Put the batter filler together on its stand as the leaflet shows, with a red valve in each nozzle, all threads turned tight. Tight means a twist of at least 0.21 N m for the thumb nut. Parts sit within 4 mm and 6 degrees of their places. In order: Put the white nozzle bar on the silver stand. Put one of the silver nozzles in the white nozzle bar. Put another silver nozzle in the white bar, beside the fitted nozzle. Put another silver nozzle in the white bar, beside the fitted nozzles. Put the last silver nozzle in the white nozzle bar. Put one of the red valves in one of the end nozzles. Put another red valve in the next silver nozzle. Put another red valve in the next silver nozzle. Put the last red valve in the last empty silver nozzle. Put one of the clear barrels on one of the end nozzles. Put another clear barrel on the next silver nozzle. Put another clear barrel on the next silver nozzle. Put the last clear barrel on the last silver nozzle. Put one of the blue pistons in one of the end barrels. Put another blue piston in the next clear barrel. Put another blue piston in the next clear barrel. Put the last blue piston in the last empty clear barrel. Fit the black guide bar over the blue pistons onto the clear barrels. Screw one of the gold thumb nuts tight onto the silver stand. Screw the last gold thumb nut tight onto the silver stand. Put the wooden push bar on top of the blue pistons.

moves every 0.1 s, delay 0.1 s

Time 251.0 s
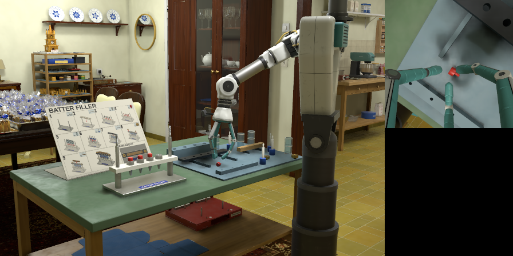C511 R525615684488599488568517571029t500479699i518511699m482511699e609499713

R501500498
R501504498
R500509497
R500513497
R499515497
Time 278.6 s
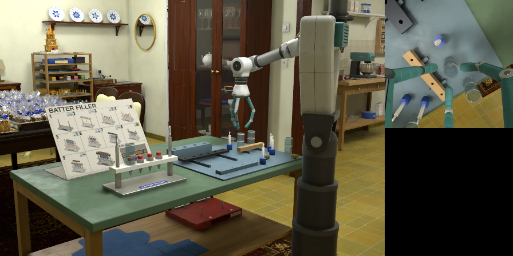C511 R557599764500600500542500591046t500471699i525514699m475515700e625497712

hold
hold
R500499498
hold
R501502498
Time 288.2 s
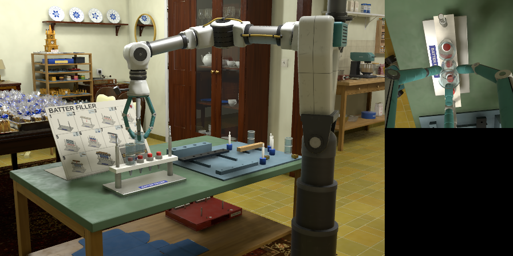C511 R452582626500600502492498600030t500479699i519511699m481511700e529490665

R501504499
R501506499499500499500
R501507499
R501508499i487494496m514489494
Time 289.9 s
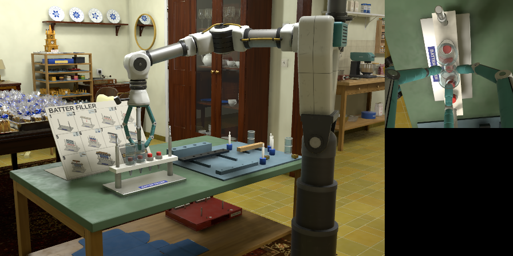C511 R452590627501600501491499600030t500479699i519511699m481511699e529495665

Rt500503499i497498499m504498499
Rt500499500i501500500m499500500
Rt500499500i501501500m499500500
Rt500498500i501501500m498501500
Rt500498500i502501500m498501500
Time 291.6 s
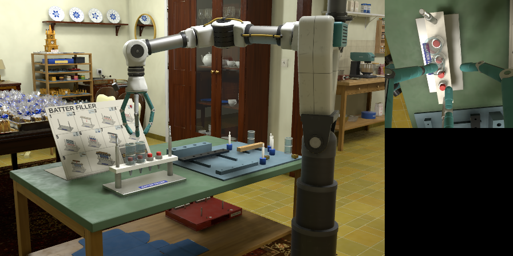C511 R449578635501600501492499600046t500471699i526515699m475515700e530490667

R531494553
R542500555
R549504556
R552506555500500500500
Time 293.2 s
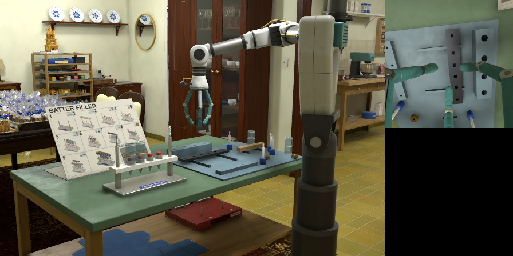C511 R508584706500600500491500600046t500471699i526515699m475515700e592489710

R553506556e551505505
R554507556e549506503
R553506556
R553506556
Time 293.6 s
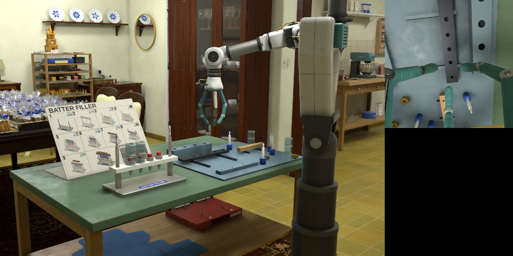C511 R524587724500600500491500600046t500471699i526515699m475515700e608491713

R553507555
R554507555
R554507555
R553506556
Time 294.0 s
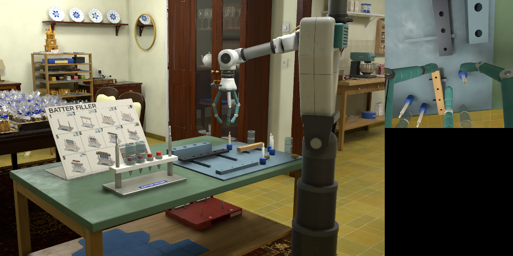C511 R541589742500600500491500600046t500471699i526515699m475515700e621493712

R553506556e520505497
R553506556e514503498
R553507555
R550510551
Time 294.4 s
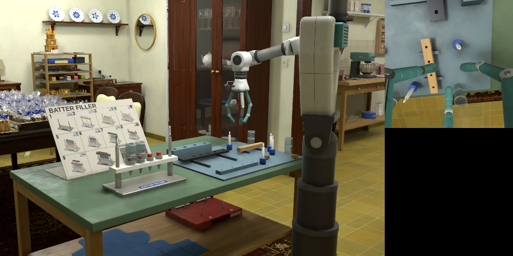C511 R558592760500600500491500600046t500471699i526515699m475515700e629495711

R544515545
R530520531
R517523516
R506518505
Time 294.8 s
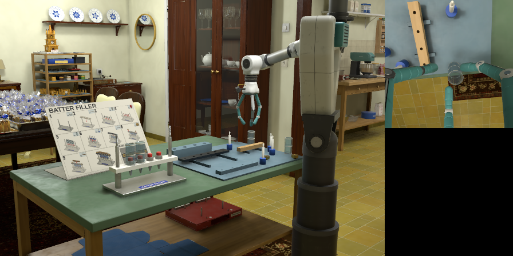C511 R570597774500600500492500600046t500471699i526515699m475515700e630497711

hold
hold
hold
hold
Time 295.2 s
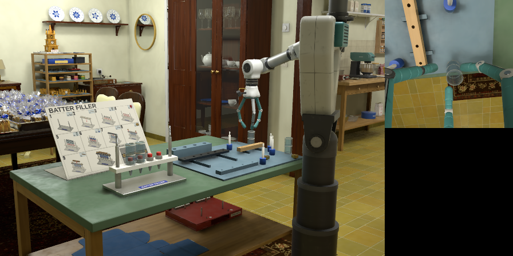C511 R571601775500600501491500600046t500471699i526515699m475515700e629499711

hold
hold
R501498497
hold
R500497496
R500497497
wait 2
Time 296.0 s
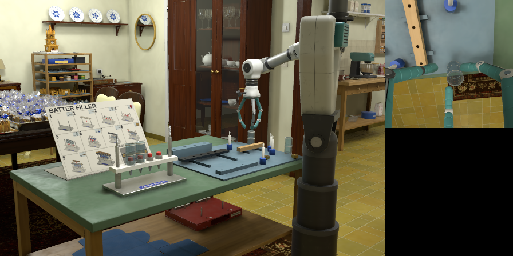C511 R571601775500600501491499600046t500471699i526515699m475515700e629498711

R501494498
R501489499
R501484506
R502485513
R502497513
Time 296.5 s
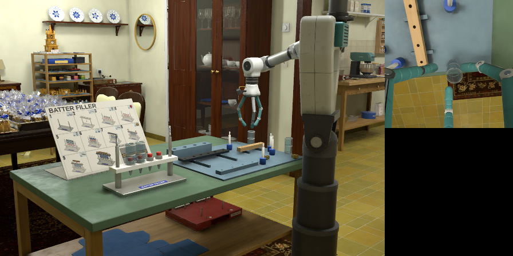C511 R571598776500600501492499600046t500471699i526515699m475515700e630498711

R501510508
R501513502
hold
hold
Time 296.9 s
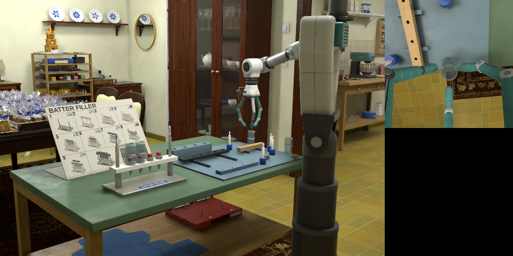C511 R571600779501600500491500600046t500471699i526515699m475515700e626499712

hold
hold
R504504499
R506510500
R506516500
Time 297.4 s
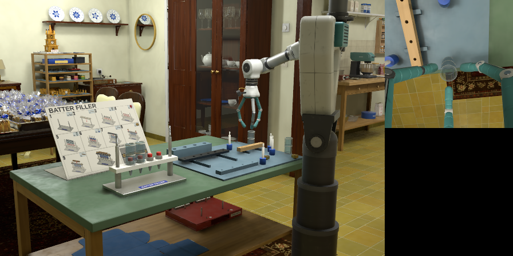C511 R571601779500600501491499600046t500471699i526515699m475515700e626499712

R504518500
R502518499500500501500
R501516498
R500511497
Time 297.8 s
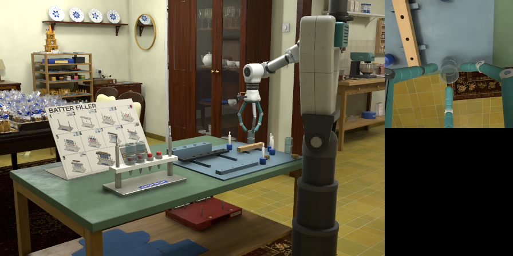C511 R573607780500600500492500600046t500471699i526515699m475515700e624502712

R501506497
hold
Rt500503500i498499500m503499500
Rt500505500i496498500m504498500
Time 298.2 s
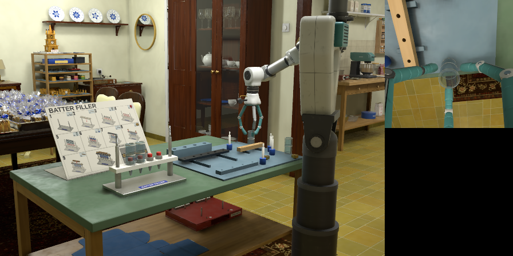C511 R573610780500600500491500600046t500471699i526515699m475515700e623503712

Rt500505500m504497500
Rt500505500i496498500m504497500
Rt500505500i496498500m504497500
Rt500505500i496498500m504498500
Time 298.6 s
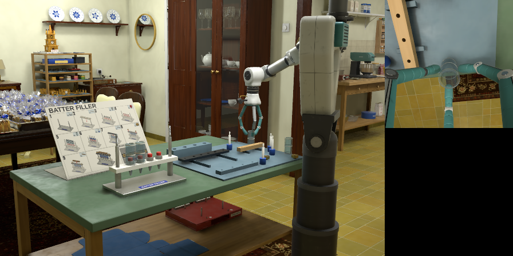C511 R573611780500600500491500600035t500477699i521513699m479512700e623503712

Rt500501500i499499500m502499500
Rt500505498i494496498m507496497
Rt500509497i488493496m513493496
Rt500511496i486492495m515492495
R500497498t500510497m514492495
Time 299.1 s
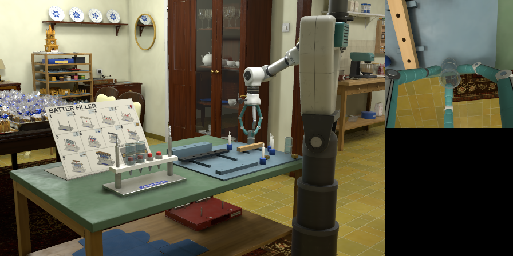C511 R573611780500600500491500600031t500479699i520512699m481511699e623503712

R500495498
R500491498
R501483497
R501477497
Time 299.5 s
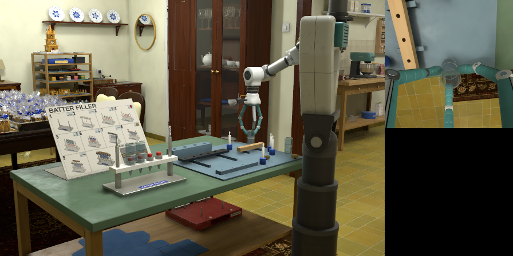C511 R573610780500600500491500600030t500480699i520512699m482511699e623503712

R501479497
hold
hold
hold
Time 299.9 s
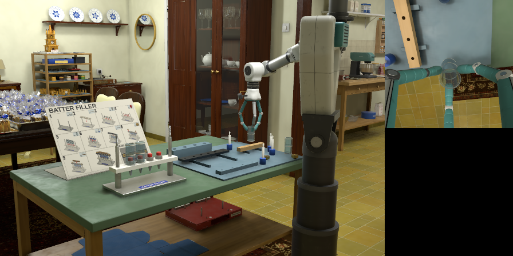C511 R573604780499600501491499600030t500480699i520512699m482511699e626501712

hold
R499480496
R496464493
R490453486e509485500
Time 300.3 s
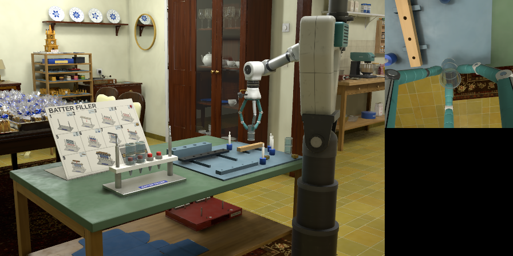C511 R573602780500600500491500600030t500480699i520512699m482511699e626501712

R484454477
R474462466
R465472457
R457480449i485493495
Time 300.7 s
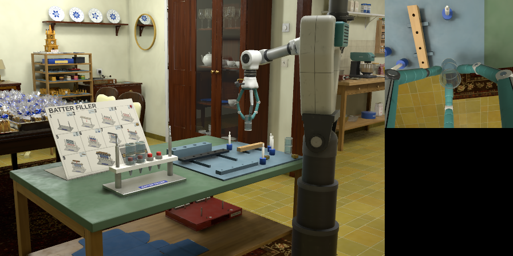C511 R567589773499600501491499600030t500480699i520512699m482511699e630496711

R453485444
R451488441
R450490440e481494502
R450490440e476493503
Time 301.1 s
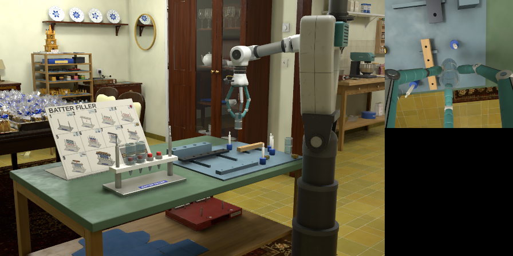C511 R552585757500600501492499600030t500480699i519512699m481511699e629494711

R450490440500500500500e473491503
R450491440
R450490440
R450491440
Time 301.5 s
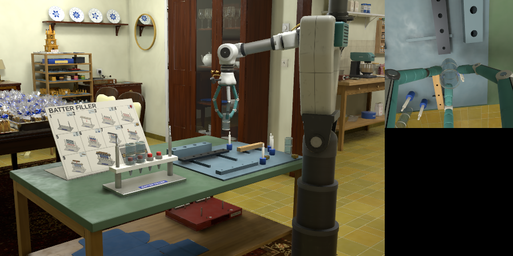C511 R536582738500600501492499600030t500480699i519512699m481511699e622492712

R450491440
R450491440e458491498
R451491440500500501500
R451490440t500508498i487491495m515493495
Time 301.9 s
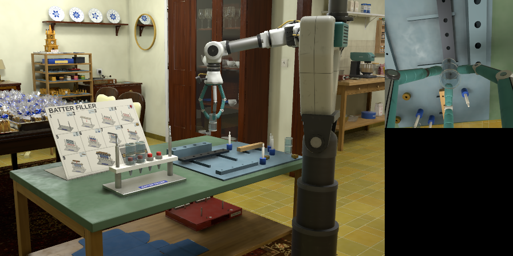C511 R520580720500600501491499600030t500480699i519512699m481511699e609489713

R450489441
R450490440
R450491440i486493496
R450491440
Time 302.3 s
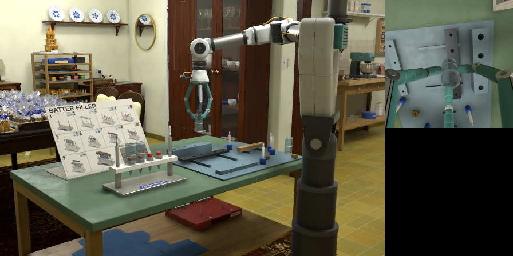C511 R504577702500600502492498600030t500480699i520511699m482511699e593486710

R450491440e445493481
R450491440
R450491440500500501500
R451491440
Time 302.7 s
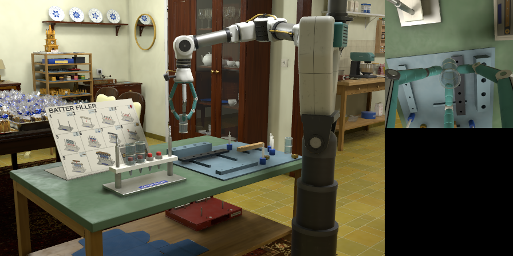C511 R488575683500600502492498600030t500480699i520511699m482511699e575484704

R451491441
R450490441
R450491441
R450491440e448498455
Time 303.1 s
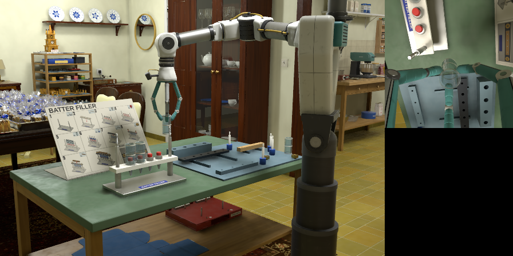C511 R472572665500600502492498600030t500480699i520511699m482511699e557483694

R452491440e451500453
R461496442501500501500
R474502444
R495513448
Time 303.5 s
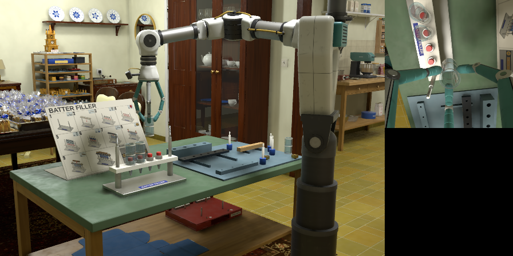C511 R457570647500600502492498600030t500480699i520511699m482511699e541483680

R512523455
R518528468i485493495m514492495
R514528481
R507519491
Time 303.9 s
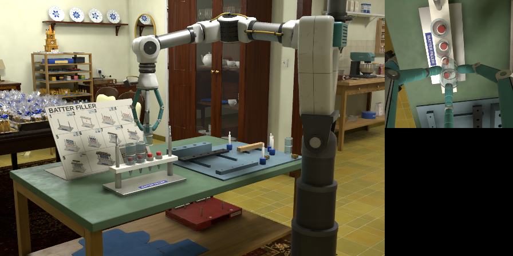C511 R459577634499600502492497600030t500480699i520512699m481511699e536485675

R503511496
hold
hold
hold
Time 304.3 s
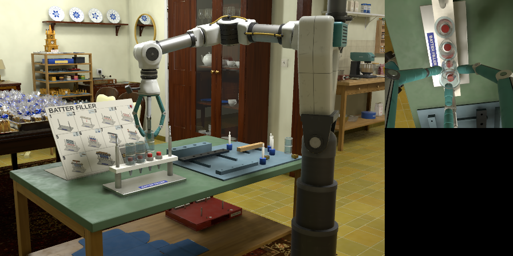C511 R460582633499600502492498600030t500480699i519512699m481510699e536488675

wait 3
R501499499
hold
hold
R500501500
R500502500499500500500
R500504501
R500505500
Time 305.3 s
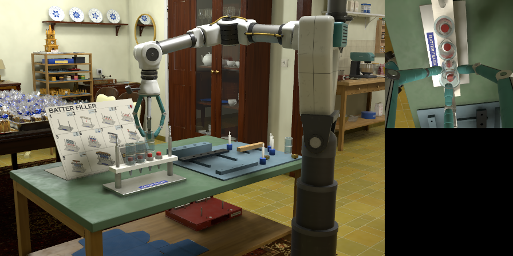C511 R460582633499600502492498600030t500480699i519512699m481510699e536488675

R501507500m515494496
R501508499
R501509498
R500509498
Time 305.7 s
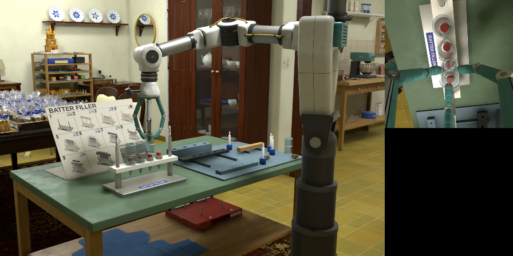C511 R460584634499600501492499600030t500480699i519512699m481511699e536490675

R500509498
R500509499
R501509499
R501508499
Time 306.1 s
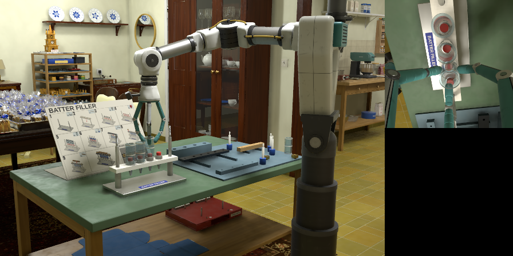C511 R460588633499600501492499600030t500480699i519512699m481511699e536491675

R501506499
hold
hold
Rm515492495
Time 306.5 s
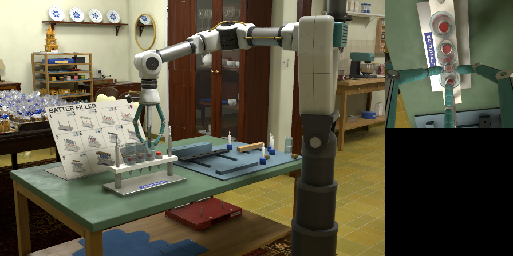C511 R460590634499600501492499600030t500480699i519512699m481511699e536493675

hold
hold
Rt500504499i493496498m508496498
Rt500501500i500500501m500501500
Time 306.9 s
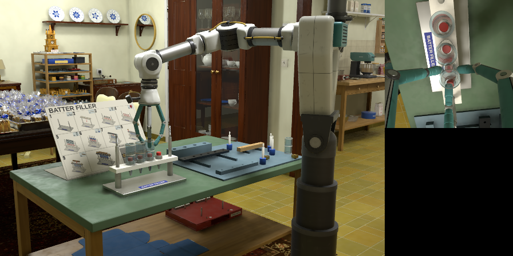C511 R460590634499600501492499600030t500480699i519512699m481511699e536493675

Rt500499500i501500500m499501500
Rt500498500i501501500m499501500
Rt500498500i501501499m498501500
Rt500497500i502501500m498501500
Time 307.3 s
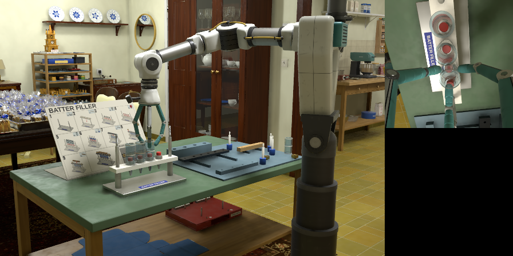C511 R460590634499600501492499600034t500478699i521513699m480512700e536493675

Rt500494500i505502500m495502500
Ri503501500m496502500
Rt500496500i502501500
hold
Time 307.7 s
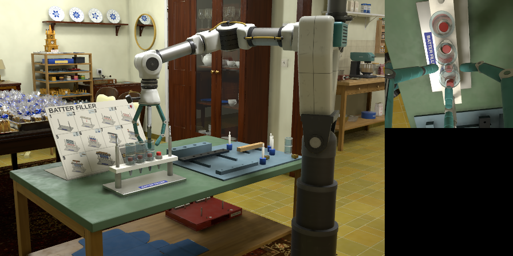C511 R460590634499600501492499600045t500471699i525515699m475515700e536493675

R501491498
R501477498
R501462499
R502452500
R506449502e508472506
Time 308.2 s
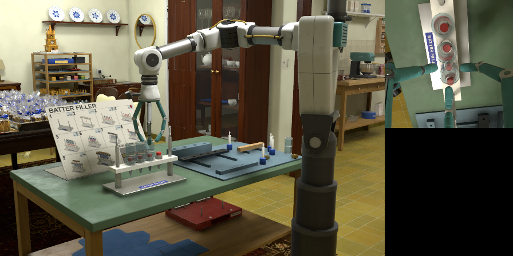C511 R460585634499600501492499600045t500471699i525515699m475515700e536490675

R512452507500500499500
R522461514
R534473522
R545486530
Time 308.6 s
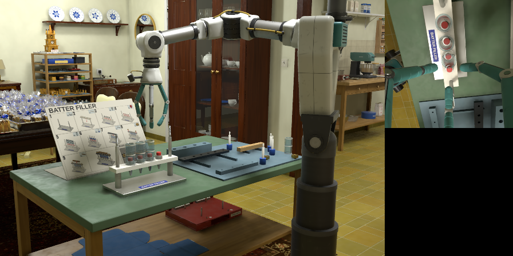C511 R463570636499600501492499600045t500471699i525515699m475515700e540481678

R555498537
R560505540
R563509542e560502544
R564510542e562503540
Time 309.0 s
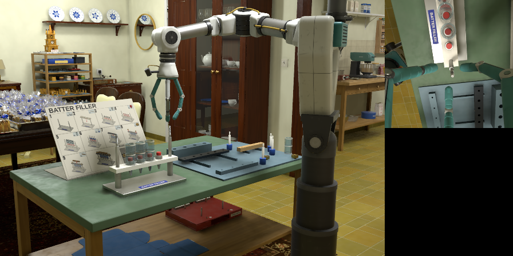C511 R478568647499600501492499600045t500471699i525515699m475515700e554479691

R564511542e564503536
R564511542
R564511542
R564511542
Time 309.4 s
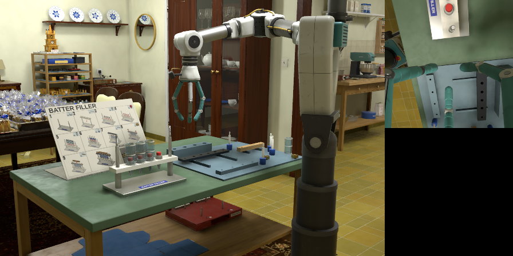C511 R498572661499600501492499600045t500471699i525515699m475515700e574480703

R564511542
R564511542
R564512542500500499500
R564511542e579517506
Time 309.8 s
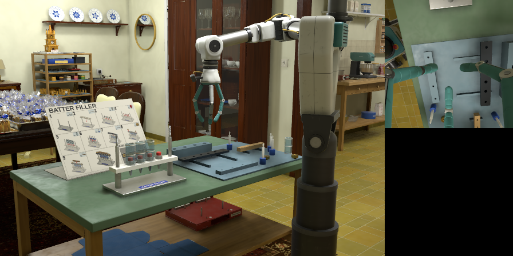C511 R518576675499600501492499600045t500471699i525515699m475515700e597484711

R564511543e579518500
R563511542e580520496
R564512542
R564511542
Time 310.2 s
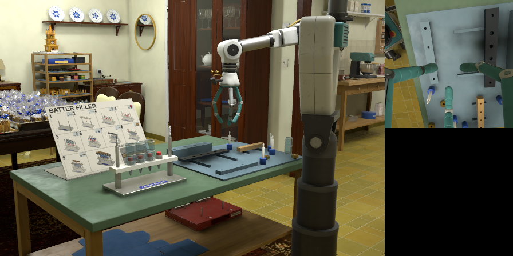C511 R538579689499600501492499600045t500471699i525515699m475515700e623489712

R564511543
R564511542e571524474
R564511543e566524472
R563511542e562525469
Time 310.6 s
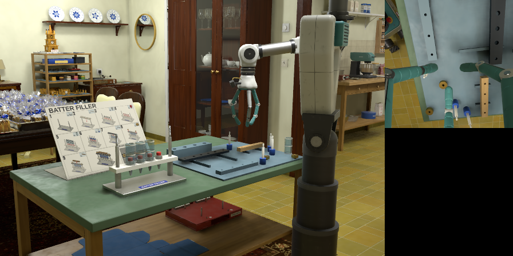C511 R558583703499600500492500600045t500471699i525515699m475515700e646497707

R564511543e555522468
R564511542e550521467
R564511543e544517468
R564511543e537515470
